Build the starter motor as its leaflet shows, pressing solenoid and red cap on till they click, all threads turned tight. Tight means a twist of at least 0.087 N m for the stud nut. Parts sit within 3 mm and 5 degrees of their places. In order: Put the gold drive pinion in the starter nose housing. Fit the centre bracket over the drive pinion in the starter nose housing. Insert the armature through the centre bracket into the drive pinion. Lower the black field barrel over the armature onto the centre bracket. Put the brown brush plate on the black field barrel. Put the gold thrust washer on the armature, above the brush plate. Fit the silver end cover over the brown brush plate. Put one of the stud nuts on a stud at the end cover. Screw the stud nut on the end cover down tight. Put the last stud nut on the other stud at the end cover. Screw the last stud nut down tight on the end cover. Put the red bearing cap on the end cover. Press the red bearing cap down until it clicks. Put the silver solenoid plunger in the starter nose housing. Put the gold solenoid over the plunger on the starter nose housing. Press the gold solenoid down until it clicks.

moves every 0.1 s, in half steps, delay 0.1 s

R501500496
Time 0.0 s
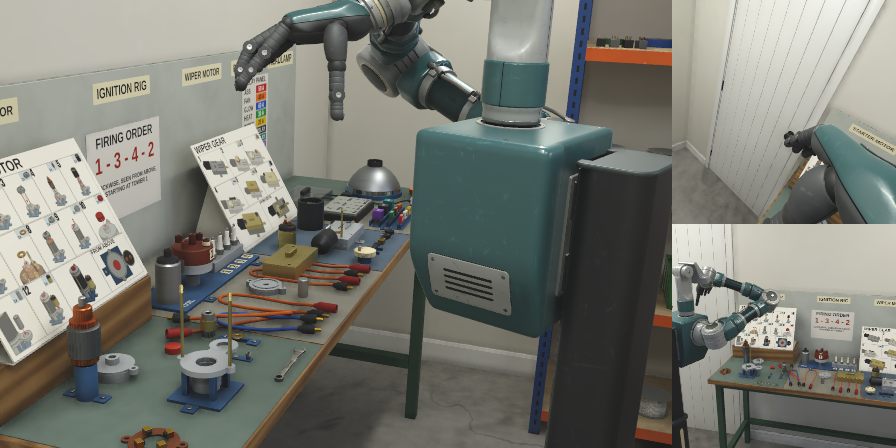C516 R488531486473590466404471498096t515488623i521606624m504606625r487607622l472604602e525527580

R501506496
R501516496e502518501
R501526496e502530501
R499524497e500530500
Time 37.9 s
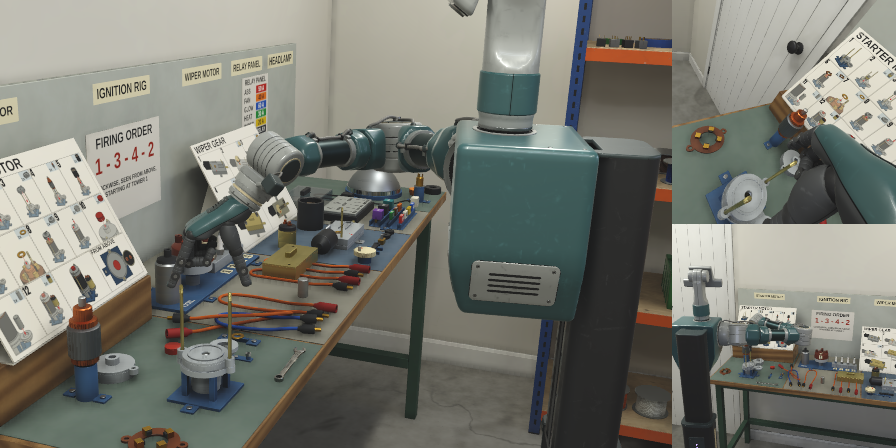C516 R453614548499600490403496476072t515488623i515606624m506543574r490540566l478539559e532571623

hold
Ri502500500m500500504
Ri504500500m499504522
Ri507501500m498527543
R502498497i507503499m499552544
Rm500555526
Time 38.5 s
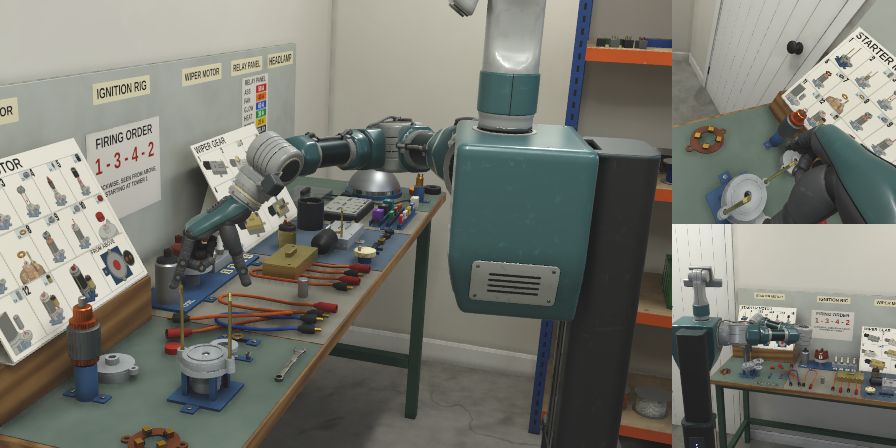C516 R453614548499600490403496476077t515488623i520602625m504557610r490540566l478539559e532571623

Rm502537507
Rm502517500
Ri500504499m501506500
R499496497t500503501i500499500m500496500
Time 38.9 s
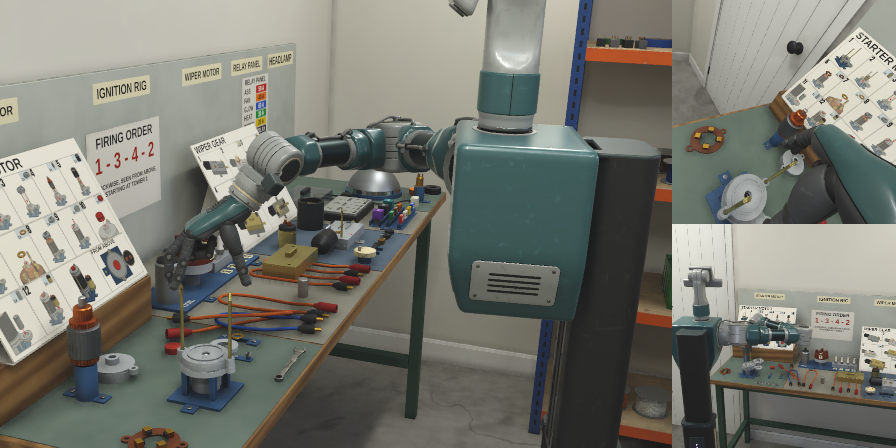C516 R453614548499600490403496476096t515488623i524602625m506605625r490540566l478539559e532571623

R493482495497500501500t500508501i500493500m500489500
R482468495496500499500t500511501i500488500m500488500
R452474492492500497500t500512501i500489500m500488500
R421486487488500496500t500512500i500489500m500488500
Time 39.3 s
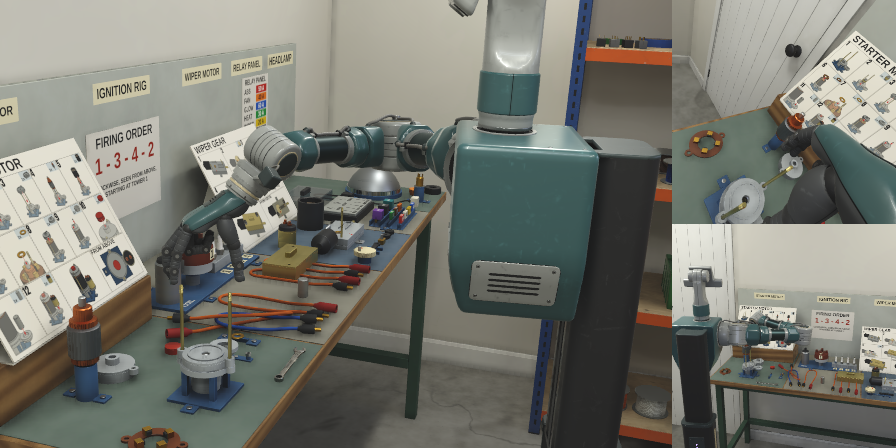C516 R450610548499599488403496476081t516497624i523593625m506594625r490540566l478539559e528570621

R404496485486500495500t500512500i500489500m500488500
R402500484485502494500t500511500i500496500m500495500e433510464
R402500484483502496500t500504500i500496500m500496500e436504463
R404498485485502497500t500503500e436506459
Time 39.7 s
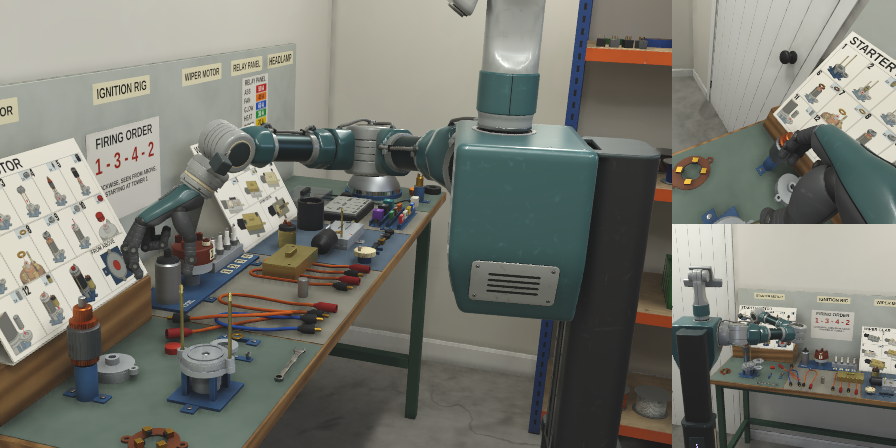C516 R430609544504597478403499477057t515511625i523583626m506583625r490540566l478539559e514572614

R408498485485502497500t500502500m500497500
R417500487487500498500t500501500m500499500
R436500490489500498500t500504500i500497500m500497500
R457500492494502498500t500501500i500499500m501500500
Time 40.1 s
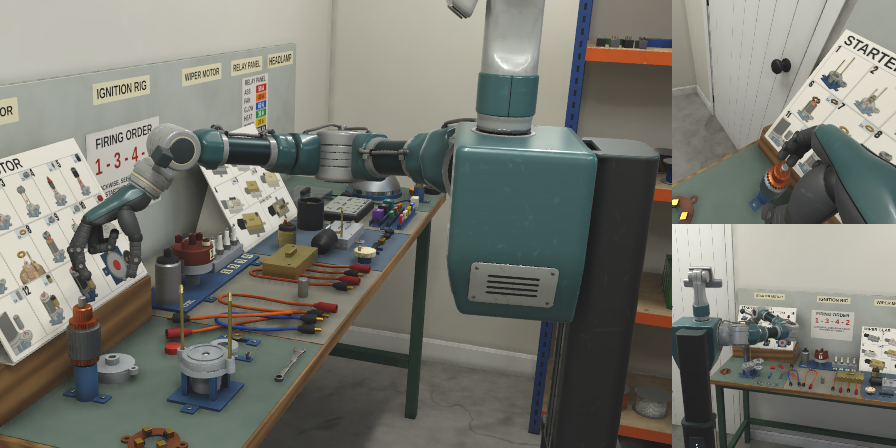C516 R411610541507594468403499477053t515513625i523581626m506580625r490540566l478539559e502574604

R479498495497502501500m500501500
hold
hold
hold
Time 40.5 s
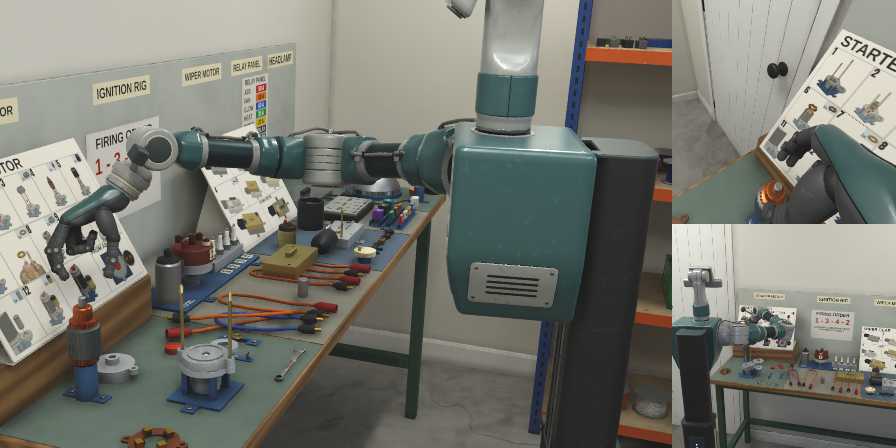C516 R406609541507594466402499478051t515514625i523580626m506581625r490540566l478539559e500574602

R496516499
R487534501
R487546501
R490548500
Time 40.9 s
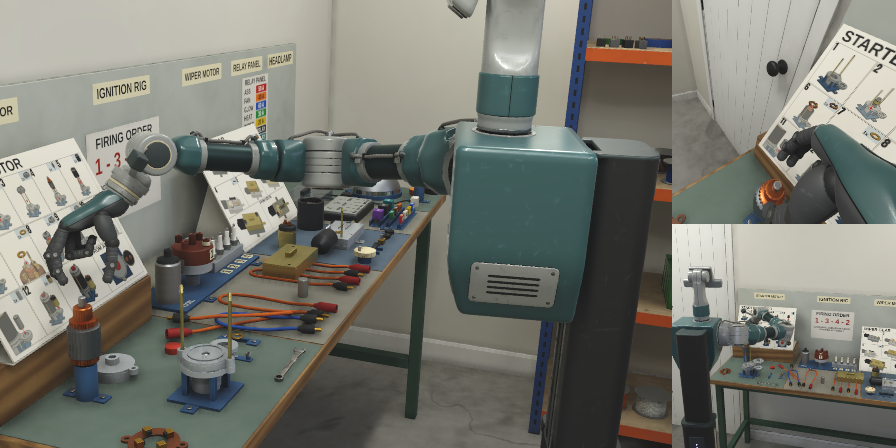C516 R405614541507594466402499478051t515514625i523580626m506581625r490540566l478539559e499577601

R494544501
R498538499
R502532497
R504528498
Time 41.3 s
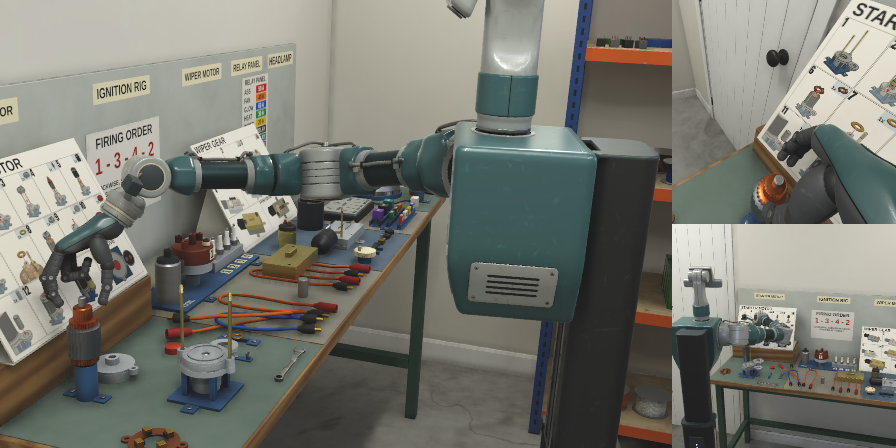C516 R403623542507594466402499478051t515514625i523580626m506581625r490540566l478539559e499581599

R504516498e499504497
Re498496499
hold
hold
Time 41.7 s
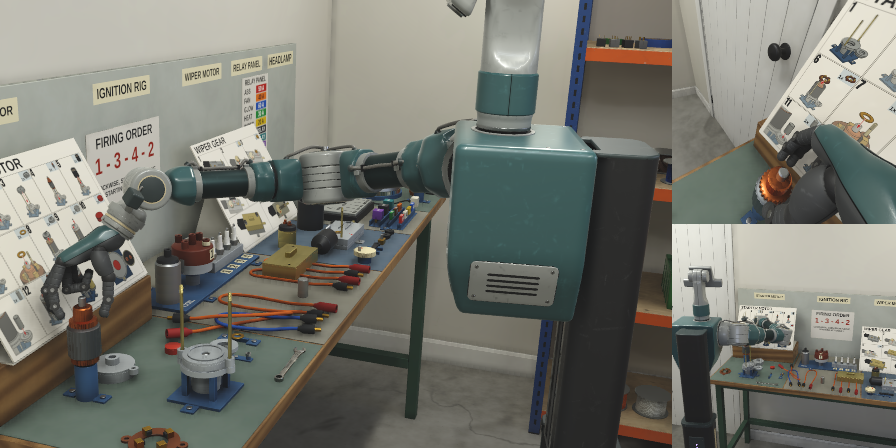C516 R403626541507594466402499478051t515514625i523580626m506581625r490540566l478539559e500581599

Rt500503500i500497500m500497500
Rt500505500i500495500m500495500
Ri500495500m500495500
Rt499505500i500495500m500495500
Rt499504500i500495500m500495500
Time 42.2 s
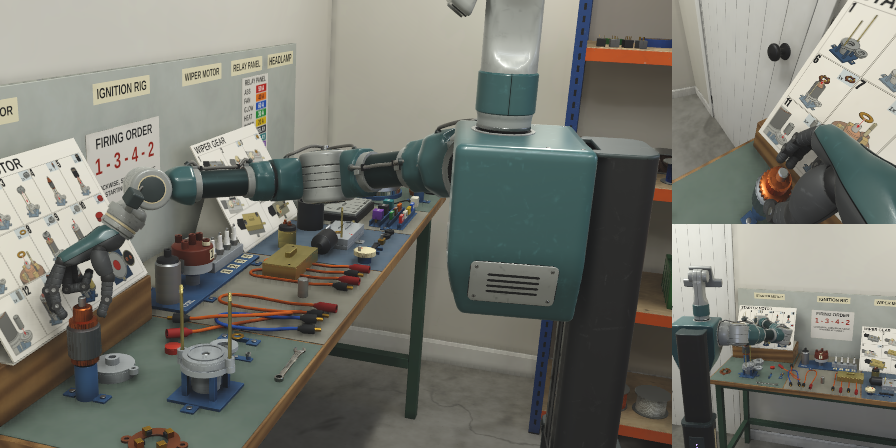C516 R403626541507594466402499478042t516518625i523575626m506576625r490540566l478539559e500581599

Rt500504500i500494500m500495500
Rt500505500i500494500m500495500
Rt500505500i500494500m500495500
Rt500505500i500494500m500495500
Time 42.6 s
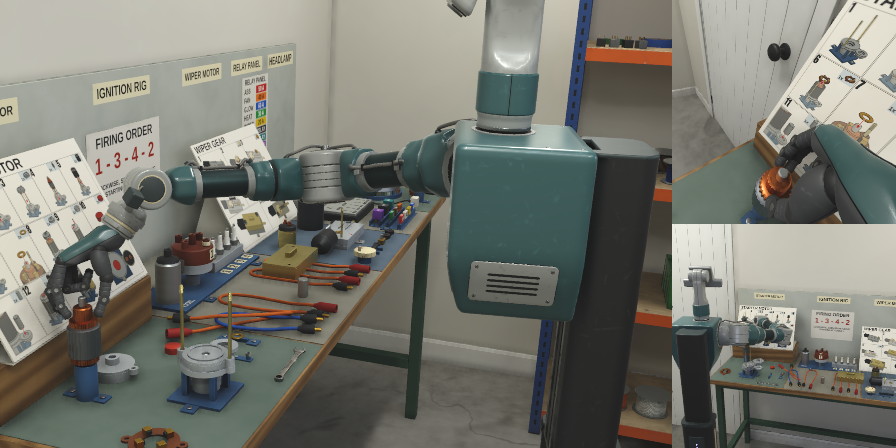C516 R403626541507594466402499478030t515524625i523568626m506569625r490540566l478539559e500581599

Rt500502500i500494500m500495500
Rt500506499i500497499m500497499
Rt502520494i499492497m500491496r500500498l501500499
Rt503532489i498486495m500486494r500500497l501500497
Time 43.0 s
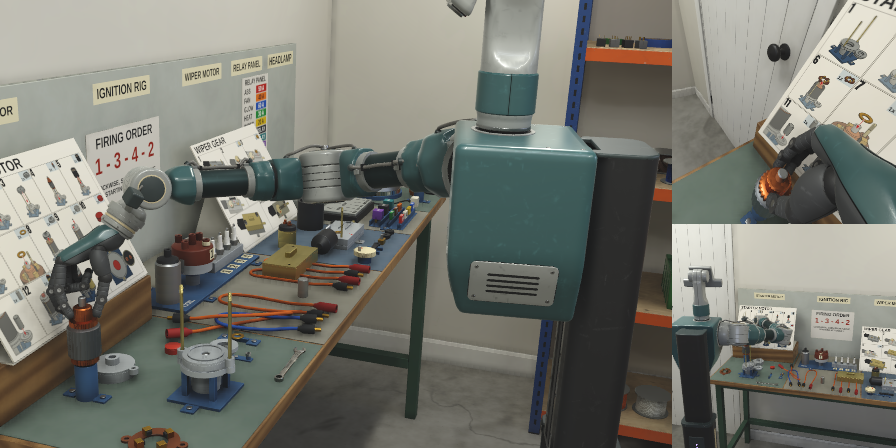C516 R403626541507594466402499478025t515526625i524564625m506567625r490540566l479539559e500581599

Rt504535486i498484494m499484493
Rt504535486i497483494m499483493r500500497l501500497
Ri497483494r500500497
Rm499484494r500500497l500500498
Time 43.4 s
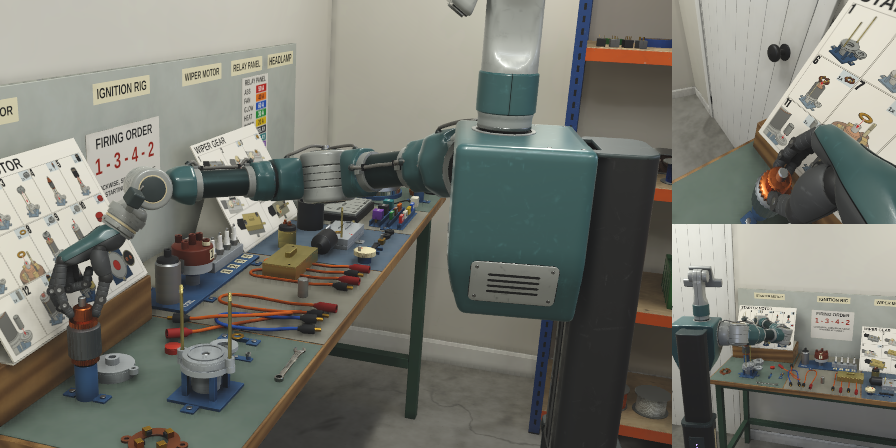C516 R404626541506594466402499478021t515527624i523564625m506563624r490540562l479539555e500581600

Rm499488496r500500497l500500498
hold
R501498498r500501497l500501498
R499488497
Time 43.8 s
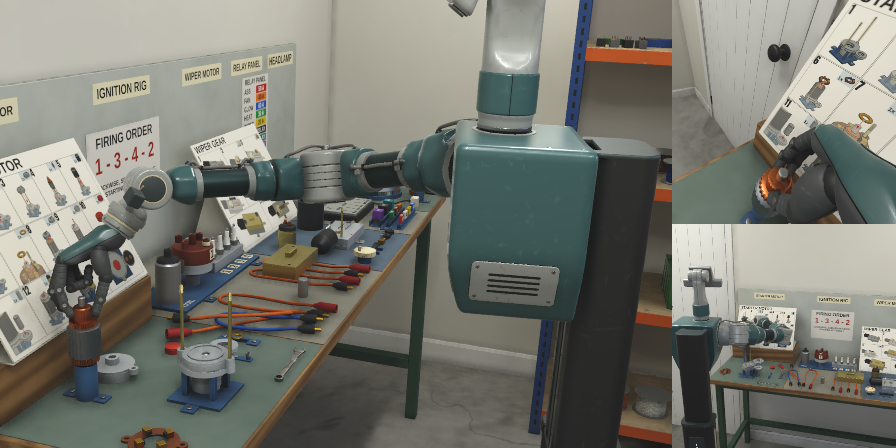C516 R404626541507594466403499478021t515527624i523564626m506563624r491540559l479540553e500581600

R499472497
R501450496i498481493r499501499l500501499
R502426497
R504412498
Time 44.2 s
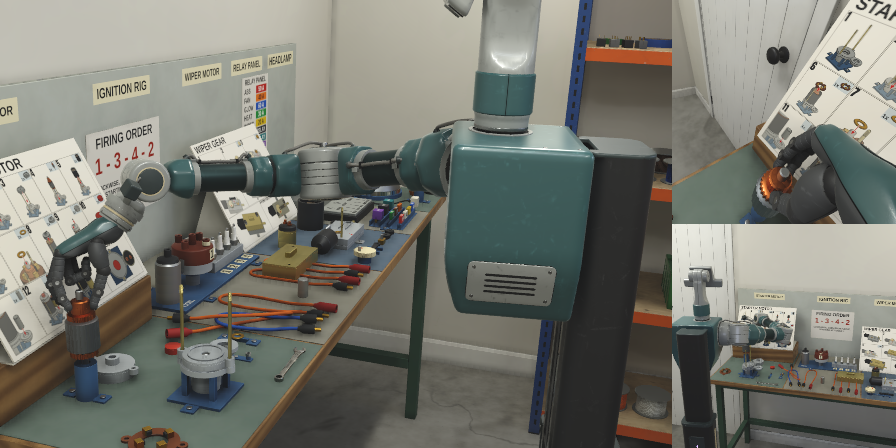C516 R403619542507594466402499478021t512529624i525564626m505564625r490541557l478541552e499578600

R504418498r500501499l500501499
R502430497
R501446498t509533486m500487494r500502499
R501464498
